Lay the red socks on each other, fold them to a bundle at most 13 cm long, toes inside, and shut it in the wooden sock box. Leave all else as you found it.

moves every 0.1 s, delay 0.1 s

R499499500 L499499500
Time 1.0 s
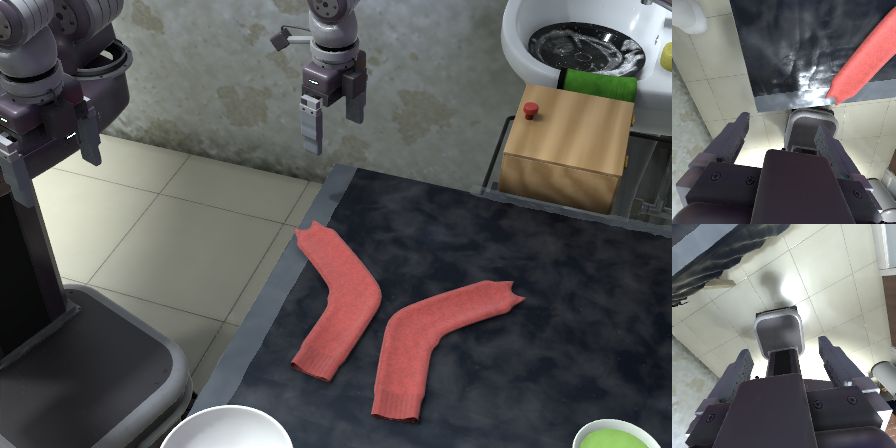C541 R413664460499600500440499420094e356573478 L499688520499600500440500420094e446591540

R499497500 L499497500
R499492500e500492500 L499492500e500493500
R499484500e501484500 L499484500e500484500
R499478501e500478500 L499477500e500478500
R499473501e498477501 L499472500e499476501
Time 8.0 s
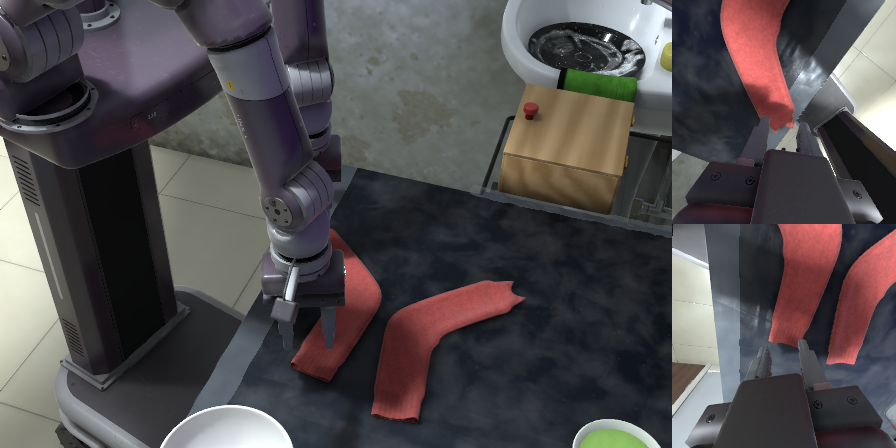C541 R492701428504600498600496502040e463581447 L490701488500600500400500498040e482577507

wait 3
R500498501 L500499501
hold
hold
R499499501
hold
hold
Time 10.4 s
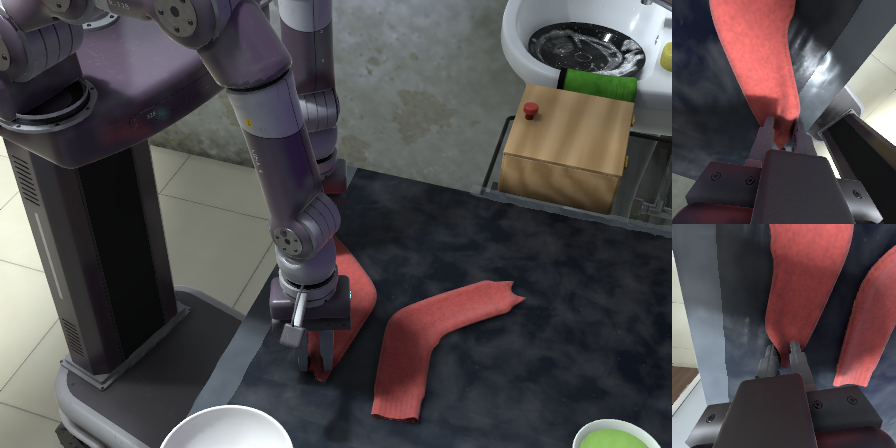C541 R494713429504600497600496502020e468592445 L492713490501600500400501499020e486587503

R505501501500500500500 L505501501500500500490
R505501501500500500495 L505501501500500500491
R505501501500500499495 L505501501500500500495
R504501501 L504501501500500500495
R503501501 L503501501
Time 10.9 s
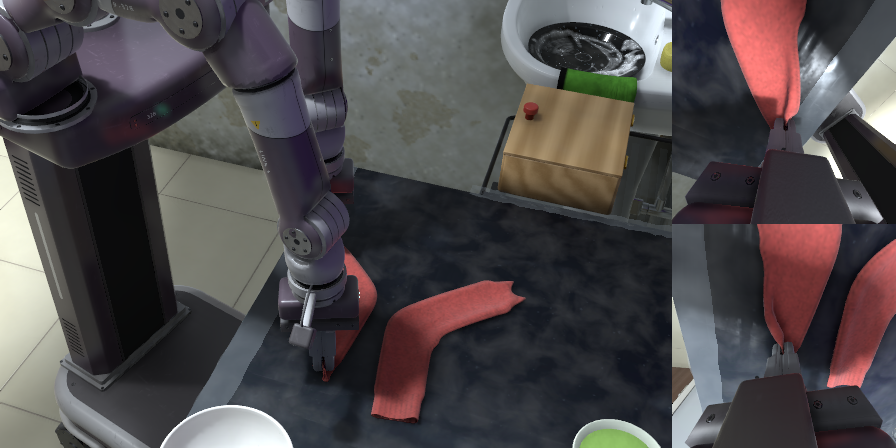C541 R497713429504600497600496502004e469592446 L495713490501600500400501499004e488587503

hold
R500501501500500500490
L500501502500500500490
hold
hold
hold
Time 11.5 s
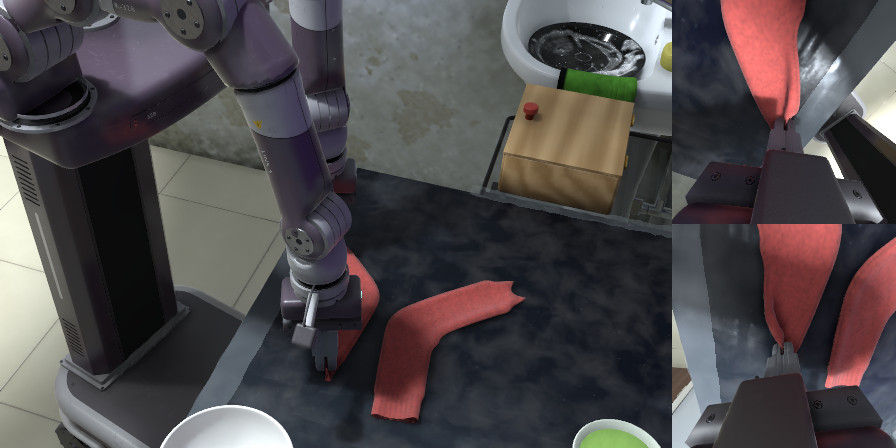C541 R498713429505600497600495502003e469592446 L495713490501600500400501499004e489587503

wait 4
R500496500 L502496501
R500490500 L504490500
R501481500500501500500 L509481498
R501473500500502501500 L513473496500501500500
R501467500501504501500 L518468494501505500500
R502465500501507501500 L523465492501507500500
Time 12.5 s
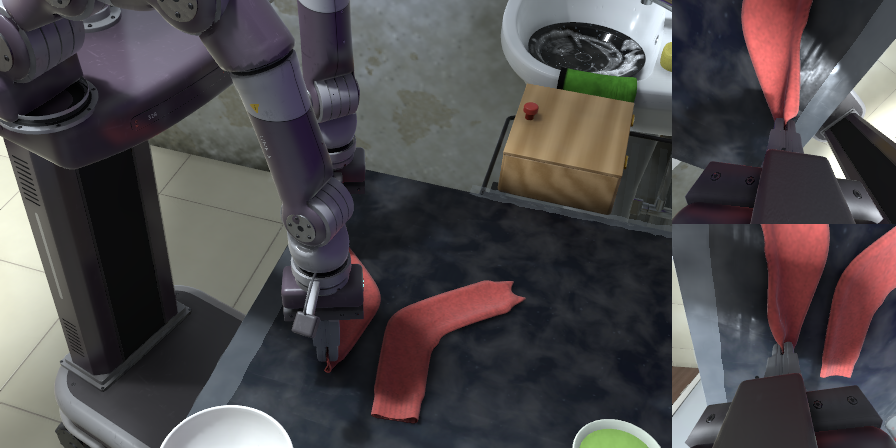C541 R498706429504600497600496501003e468587447 L499706489500600500400500500004e490581506

R502464499501509502500 L527464491500509500500
R502465499501511503500 L529465491500510500500
R503470499502512503500 L530470491500512500500
R503478499502513502500 L530478490501514500500
R503488498502515502500 L530488490501515500500
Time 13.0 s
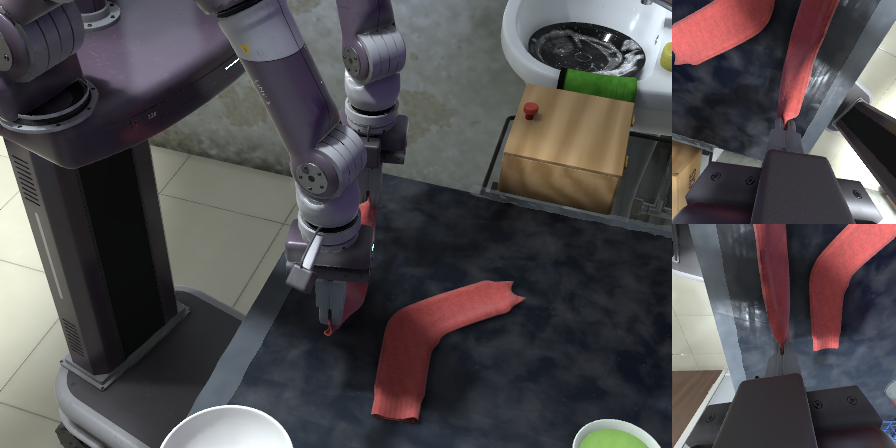C541 R499688428501600499599499484003e463576450 L513689484500600500401500517004e493571514

R503495498502517503500 L531495489501516500500
R503499499502518504500 L532500489500517500500
R503501499502518503500 L531501490500518500500
R502501499502517503500 L529501491500517500500
R502501499501515503500 L526501491500516500500
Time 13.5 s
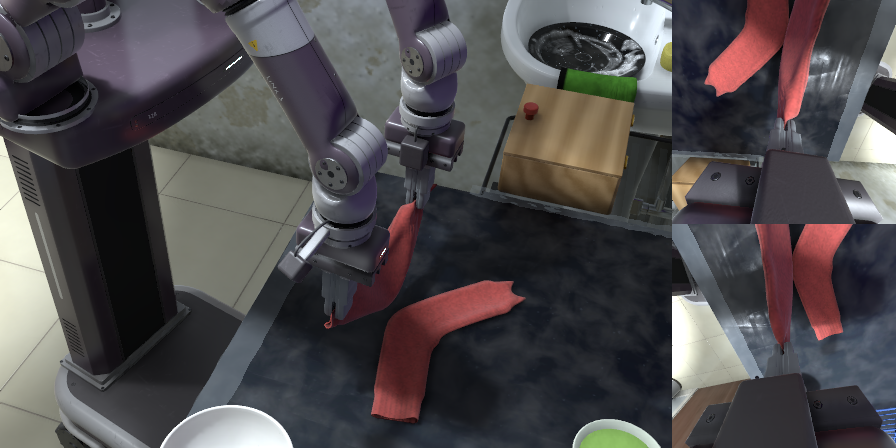C541 R501686427495600503589505455003e463577450 L530686479498600501411498545004e501576513

R501500500501512502500 L520501493499512500500
R501500500501508501500 L514500495499508500500
L507499498500504499500
R499500501500502500500
hold
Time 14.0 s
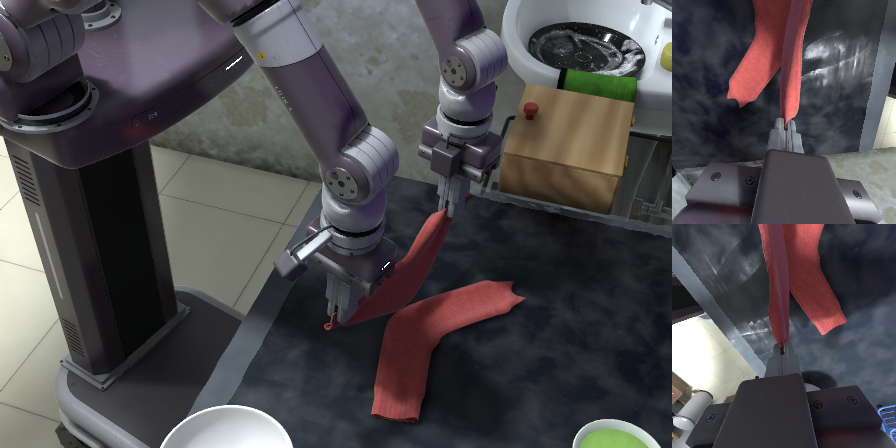C541 R502686427493600506579509440003e465579448 L539687475498600501421497561004e506581512

hold
hold
hold
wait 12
L499499501500501500500
hold
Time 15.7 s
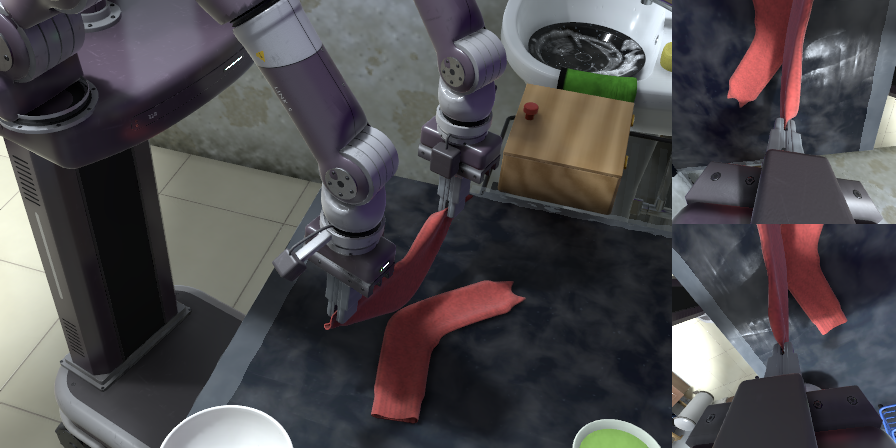C541 R502686427493600506579509439003e465579448 L539687475498600502421498561004e506581512

hold
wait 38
R498503501 L498503501
R497508502 L496508502
R498514500 L497514500499501500500
R502516497499500500500 L501516497
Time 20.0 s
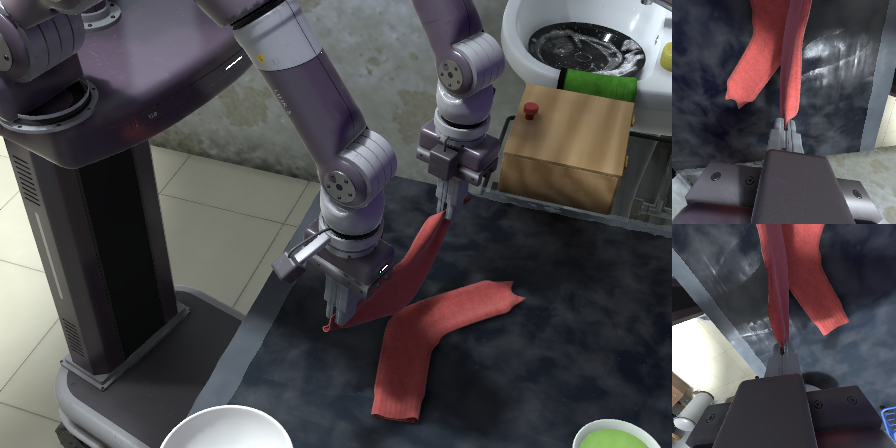C541 R502688427493600506579509439003e465580448 L539689475498600502421497561004e506582511

R509517491 L508516492
R517515487 L516515487
R521515484 L521515483
R522516483 L522517483
R521519484 L520519484
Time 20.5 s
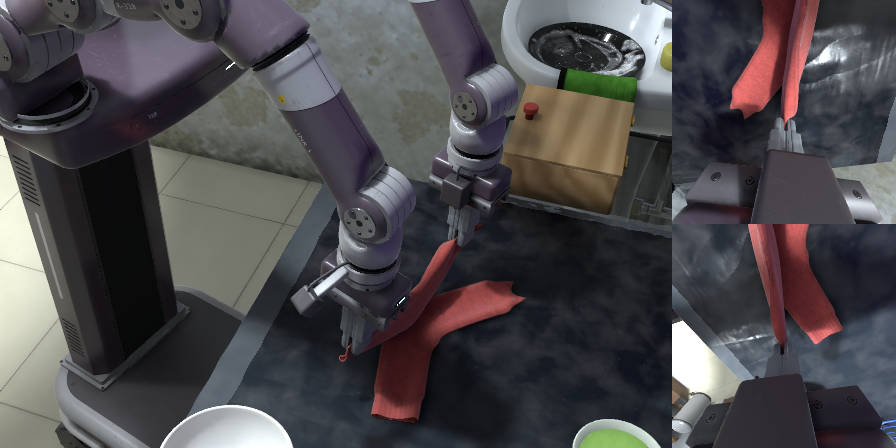C541 R508697422492600505579509439003e470591445 L544697470498600501421497562004e510593507

R518520486 L517520486
R513520489 L513520489
R509517492500500499510 L510517493499500499510
R506511495500500499506 L506511496499500499506
R504505497499500499511 L504505497499500499519
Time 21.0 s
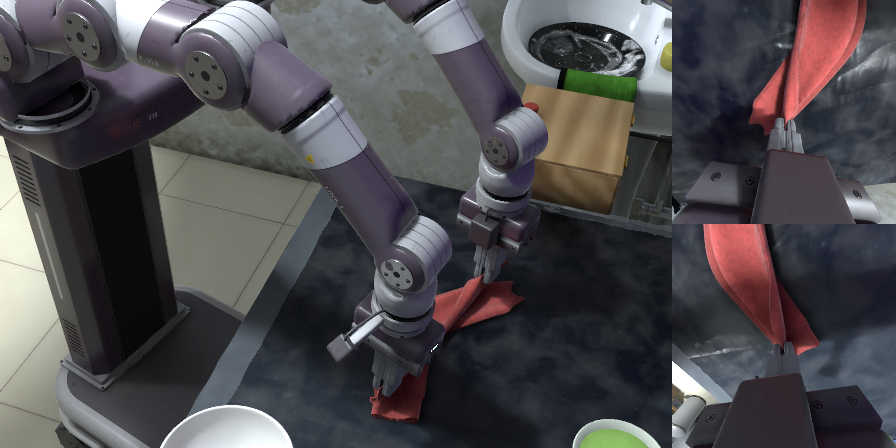C541 R517707415493600506579509439012e474607441 L553708463498600501421497562004e515610504

R503500498 L503500497
R503495498499501499521 L504495497500499499522
R503488498499505499500 L503489498499496499500
R502482499498510498508 L502482499498490499509
R501481500498519498500 L501480500497480500500
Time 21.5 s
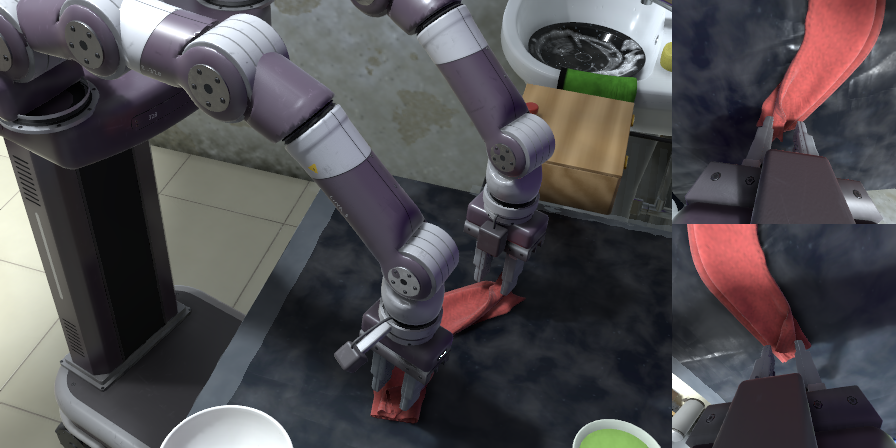C541 R519707413494600504577508437031e475609441 L555707461499600500420499560031e515612504

R501483501499529499512 L500483500497470501513
R501489502500538500500 L500490501498462502500
R501494502501543500508 L501496501498457503508
R501498502501544500500 L501502500498456504500
R501497502500541500500 L500506500499459504500
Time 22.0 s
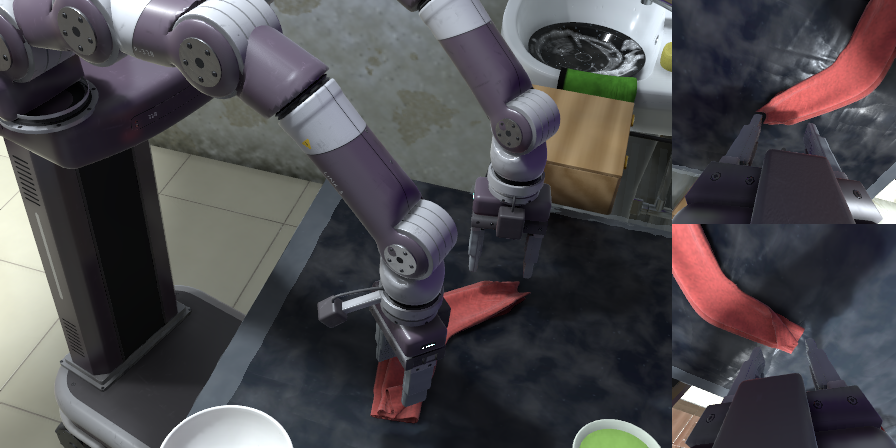C541 R520700413498600505532505406059e473602441 L556701461499600496400499508061e515606506

R500497502500532500500 L499508501500468503500
R500497501500521500500 L499507501500479502500
R499498501500511500500 L499504501500490501500
hold
R499499501 L500499501500500500500
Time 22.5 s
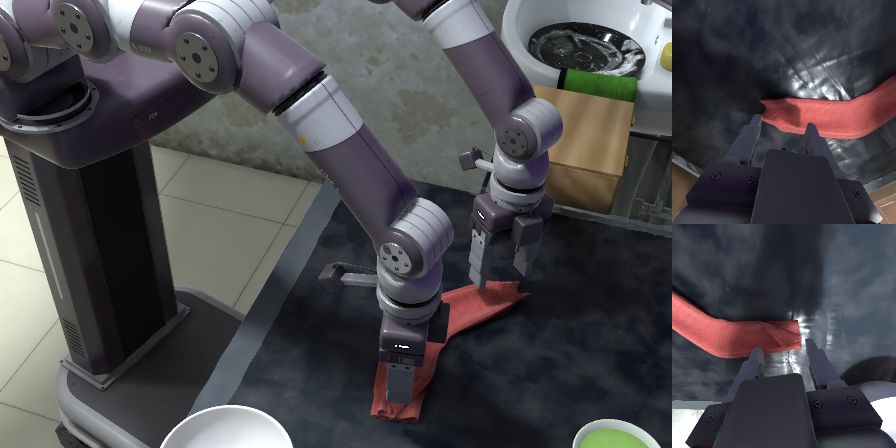C541 R520699414500600505483505402059e473601441 L556705461497600494409494459061e516610506

hold
hold
L499501500
L500511500
L500521499500499500500
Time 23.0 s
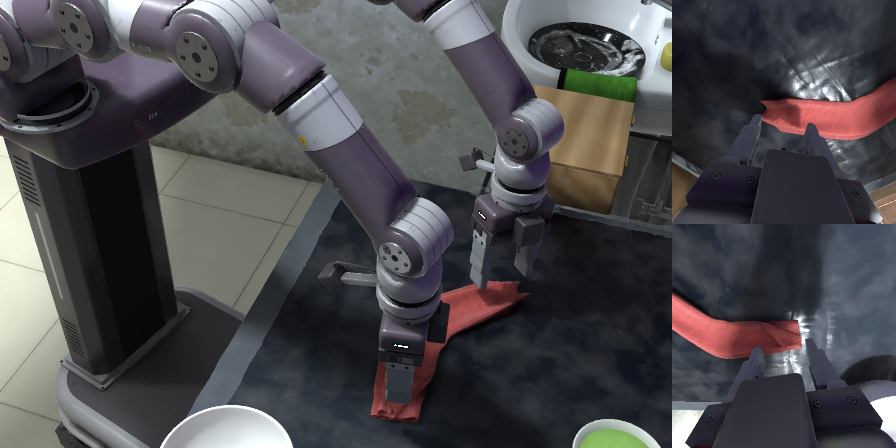C541 R520699414501600505483505402059e473601441 L557705461496600494409494459061e517610506

L500522499
L500516500500499499500
L500509501
L499504501
hold
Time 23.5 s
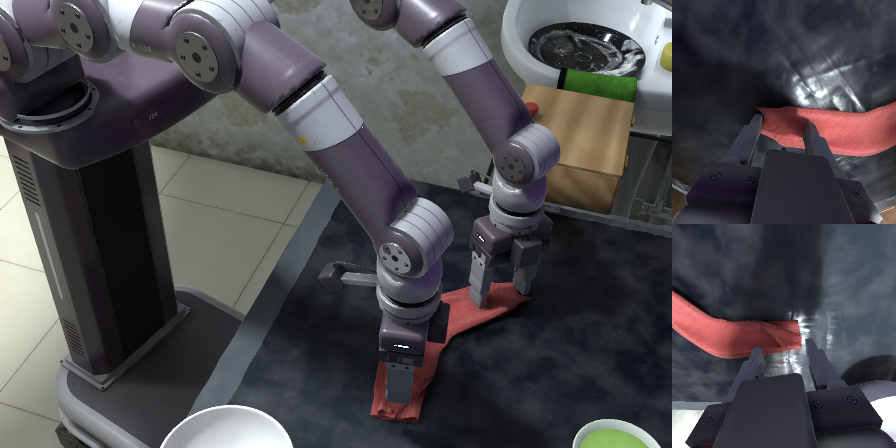C541 R520699414501600505483505402059e473601441 L557713460497600495410495457061e517618505

L498503501500500501491
L497503501
L496503500500500501490
L494503499
L493502499500500501490
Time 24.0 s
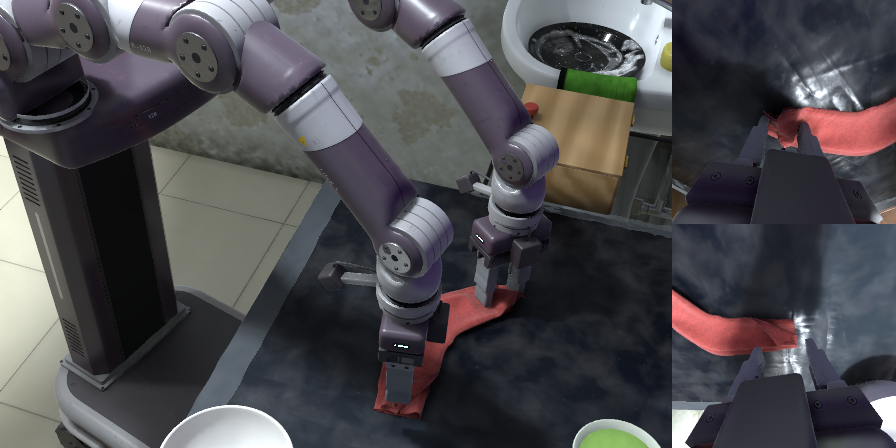C541 R520699414500600505483505402059e473601441 L557713460497600495410495457042e517619505

L492502499
L492502499500500500490
L493502499
L493502500500500500490
L493502500500500501490
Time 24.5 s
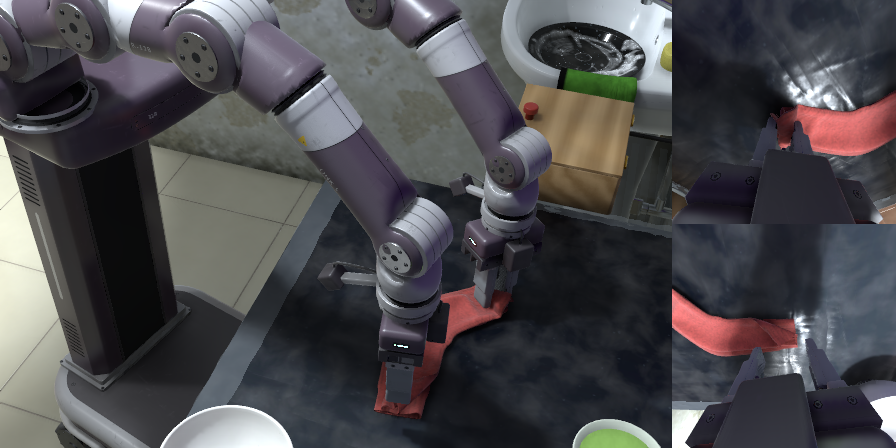C541 R520699414501600505483505402059e473601441 L554713459497600495410496458022e515617504

L493503499500500501494
L493502499500500500494
L493502499500500500500
L494502500
hold
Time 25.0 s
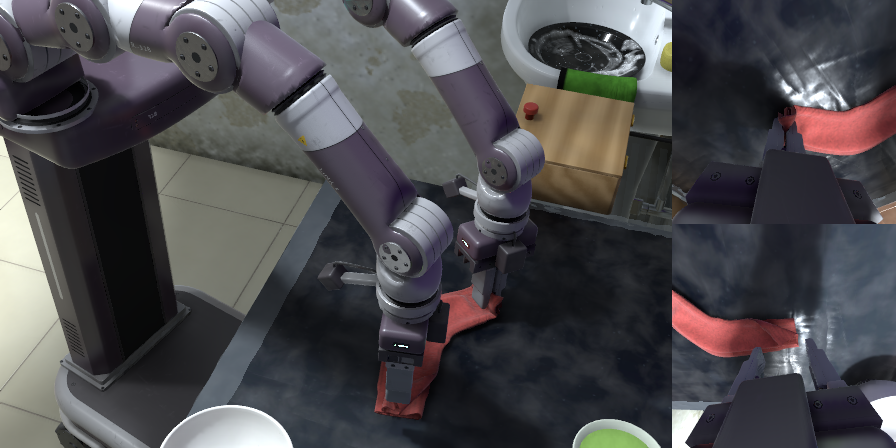C541 R520699414501600505483505402059e473601441 L552713458497600495410495458007e514616503

L497503501
hold
hold
hold
R495495500 L496498501500499500500
R488490500499500500500 L494493500501498499500
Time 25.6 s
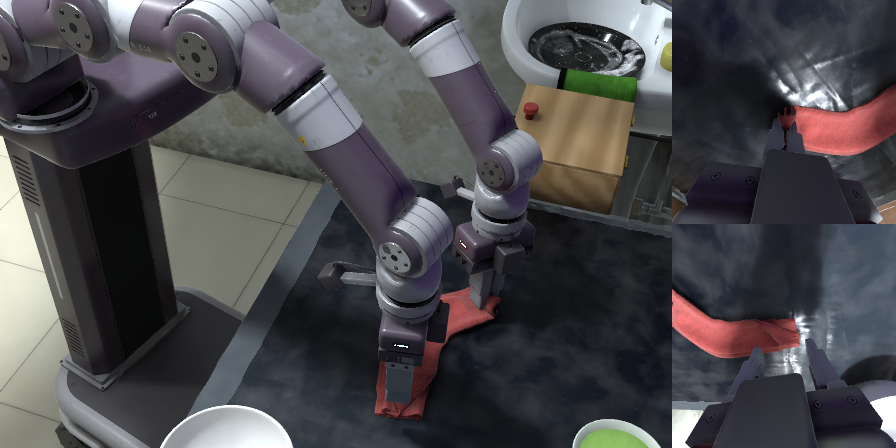C541 R520699414500600505483505402059e473601441 L551713457497600495410495457007e514616503

R480482500 L491484498502496498500
R472477500499500500500 L488476496502494497500
R468476499499500500500 L484474493502492496500
R466478499498500500500 L480476491503491496500
R465482499 L477480489504490495500
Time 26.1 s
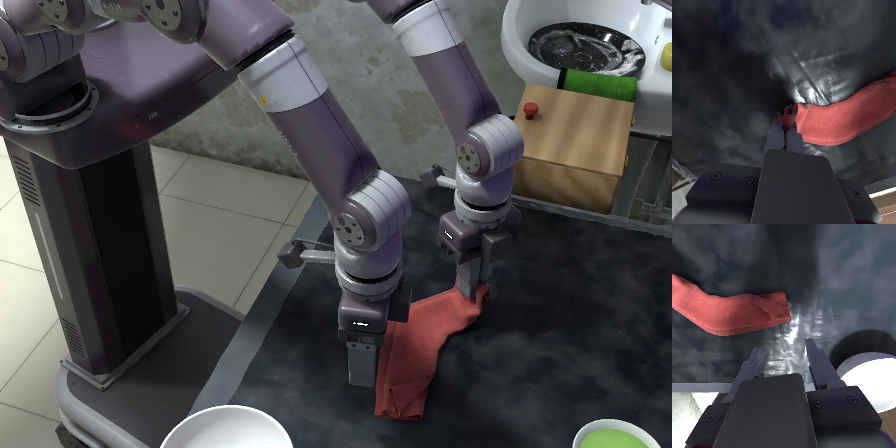C541 R508690413501600503483503402059e466587441 L545704455502600498414501448007e510607501

R465484498499500501500 L476485486504490495500
R466487498499500501500 L475494483503489494500
R468489499498500501500 L477503481502489494500
R475492500 L480512482501489494500
R482494500 L484516485500490494500
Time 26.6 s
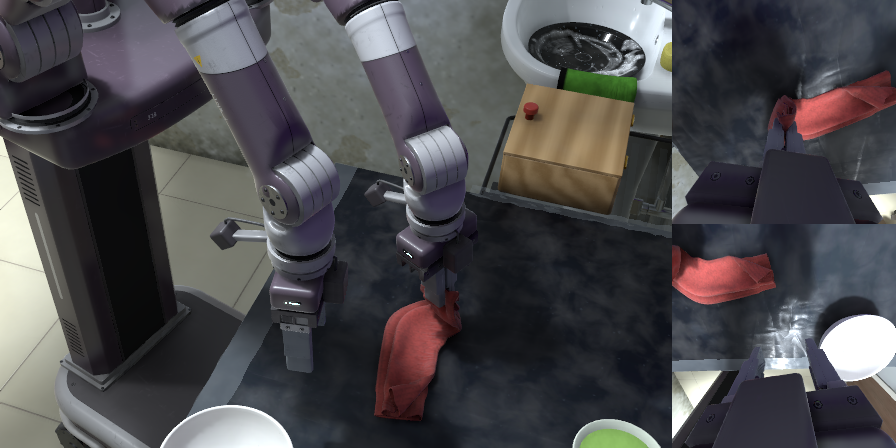C541 R491683412501600500483500402059e456574442 L533701446512599506426513434007e499604494

R490497500 L488519488499492495500
L491518491499494496504
L494513494499496497500
L495507496499498498510
L496502497499499499500
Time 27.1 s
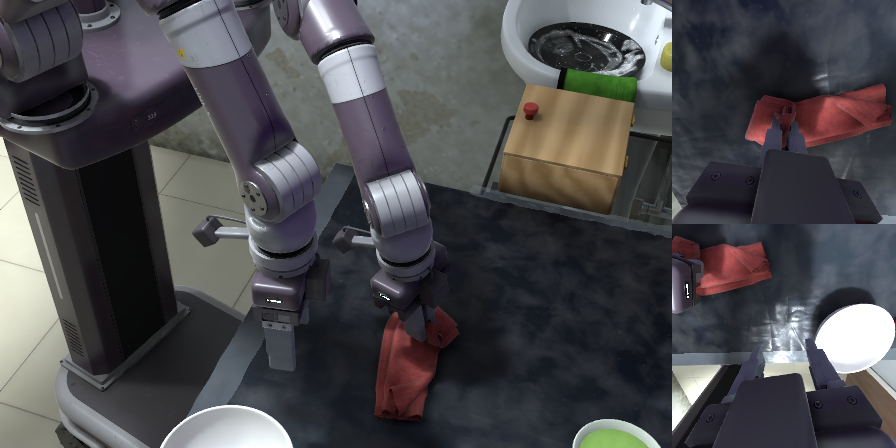C541 R487682412501600500483500402059e453572442 L528709440519598507436518425022e493614489

L496498498499499500510
L497491498499500500500
L498484500
R502499502 L501475505499500500500
R506500502 L504470512498500500500
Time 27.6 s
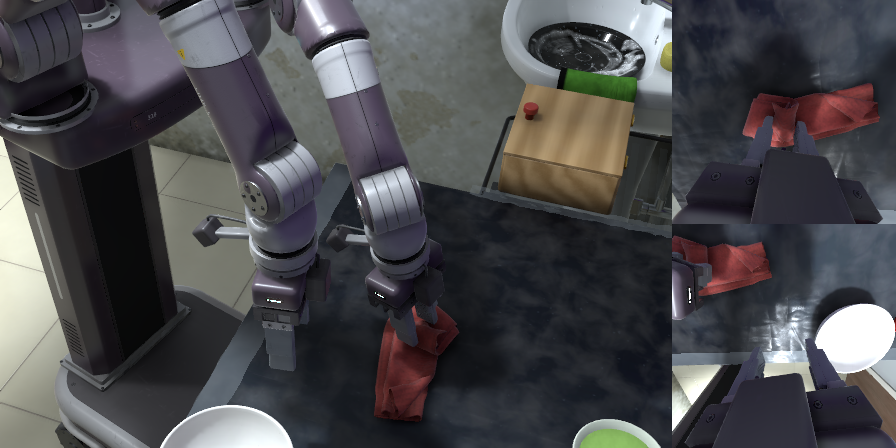C541 R488682412501600500483500402059e453572442 L527706439520598506436518425032e492612489

R513503502 L510471524498500502500
R518505502501500500500 L515475536499500504500
R523507503 L519478545499500505500
R525509503 L520480548499500505500
R527512502501500499500 L520483550500500506500
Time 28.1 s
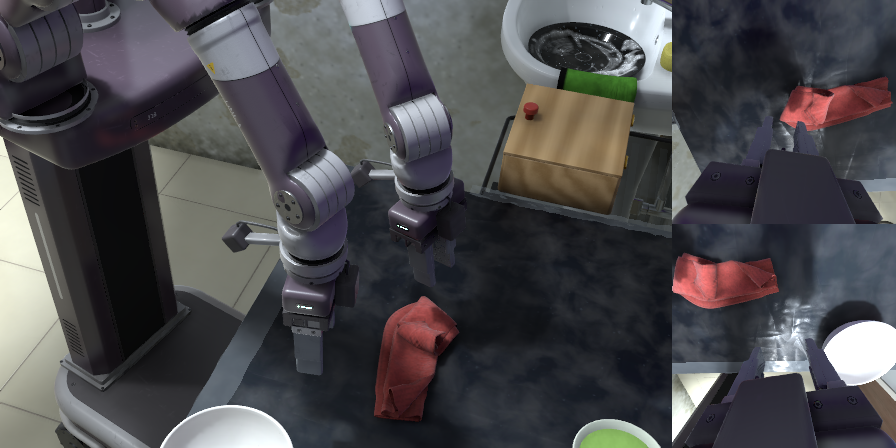C541 R496685412500600501483501401059e458577442 L534692454515599502436512424032e496593498

R528515502 L520486551500500506500
R530520502501500499500 L521488551500500506500
R532523503501500499500 L521490552500500506500
R531524503501500499500 L521491550500500505500
R528522502501500499500 L519492546500500505500
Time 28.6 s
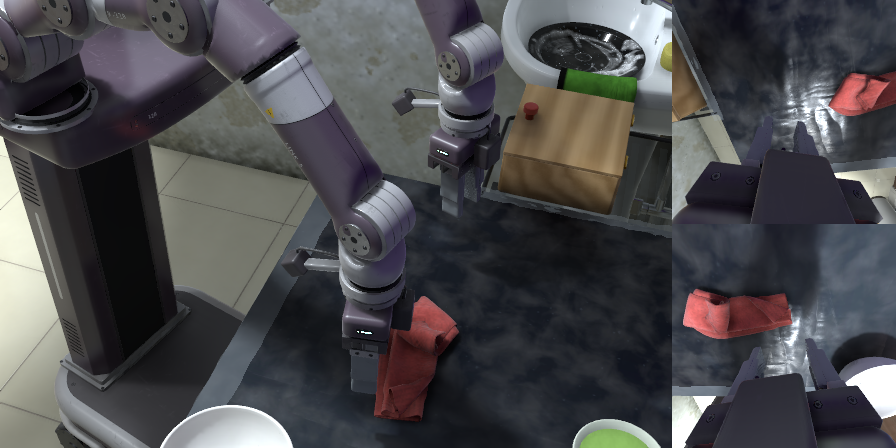C541 R512695413500600504483504402059e467590441 L544686480505600501435503424032e505580513

R521517502 L514493535500500504500
R513511501 L509495524
R506505501 L504497513
R502501500500500499500
R500499500 L499499500500500500500
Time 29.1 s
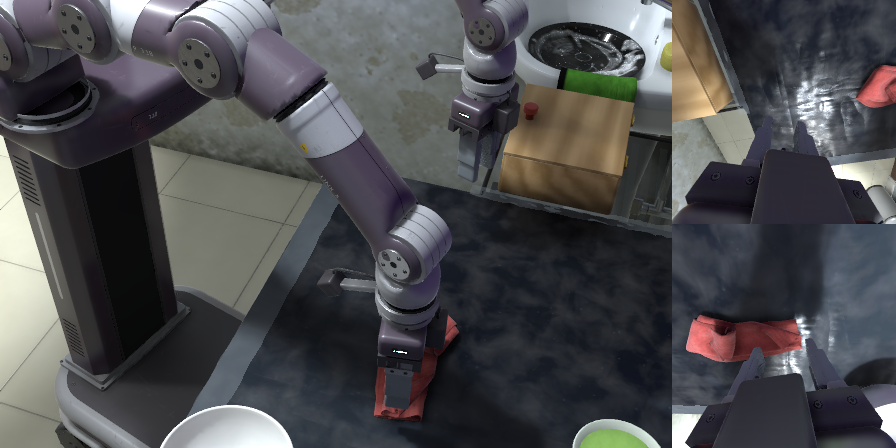C541 R520702414500600505483505402059e473603441 L550684493500600500434500424032e510576523

L499500500
hold
R499501500
R499514500
R500527501
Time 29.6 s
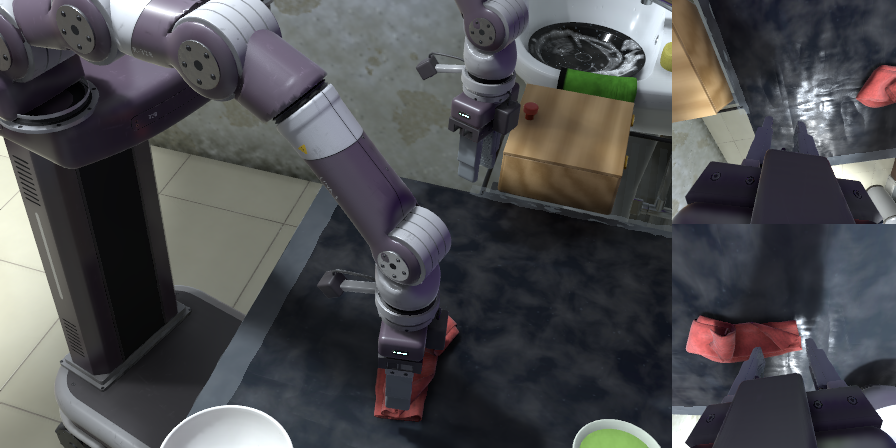C541 R520703414501600505483505402059e473603441 L550684493500600500434500424032e510576523

R500528501
R500520501500499499500
R499511501
R498506501
hold
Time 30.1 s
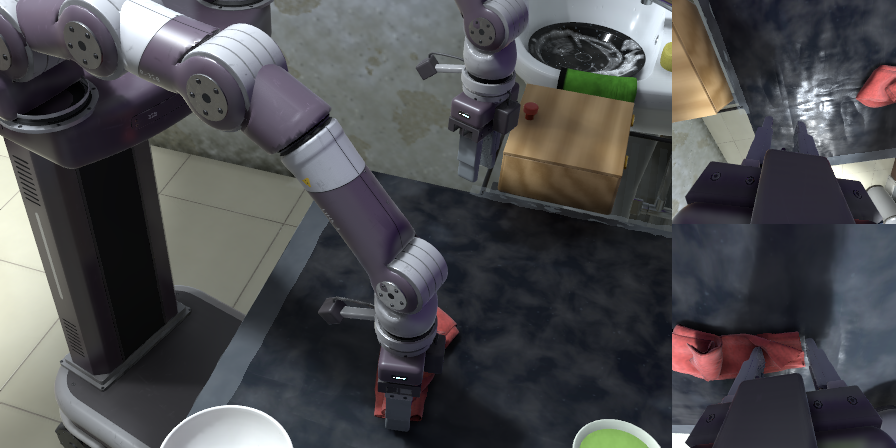C541 R521713414502600505484505401059e474612440 L550684493500600500434500424032e510576523

R498504501500500501488
R499503503
R499503504500500500487
R499502505
R499502506500500500490
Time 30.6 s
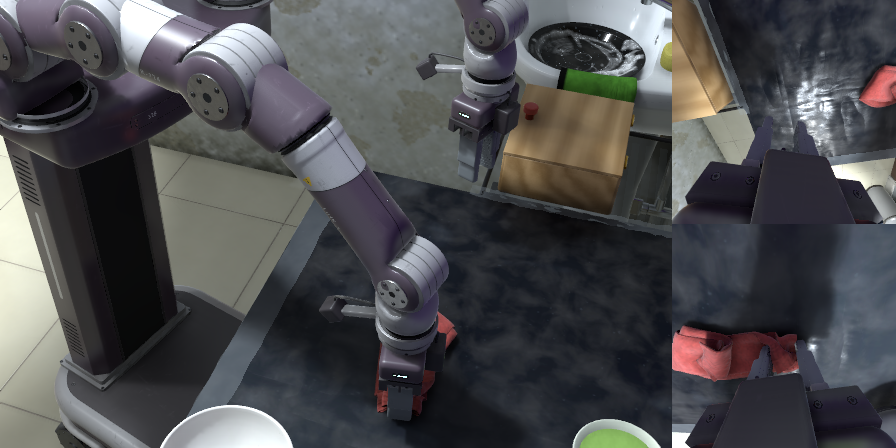C541 R521713415502600505484506401035e474612440 L550684493500600500434500424032e510577523

R499502508500500500490
R499503507500500500490
R499502507500500501490
R499502507500500501492
R499502508500500500492
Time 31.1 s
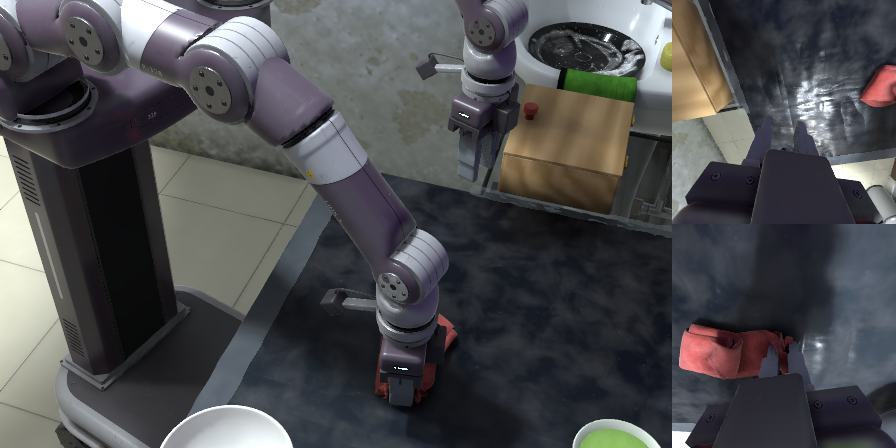C541 R522713417501600506484506401008e475611442 L550684493500600500434500424032e510577523

R499502508
R499502506
R499502504
hold
R498502502
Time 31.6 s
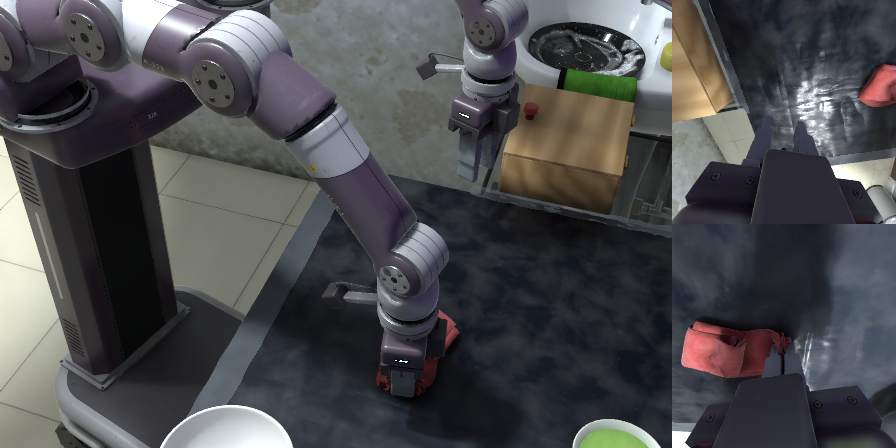C541 R522713420502600505484506401008e475610443 L550684493500600500434500424032e510576523

hold
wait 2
R498498503499502501500
R499493506499503501500
R500484509498505501500
R501477512497507502500
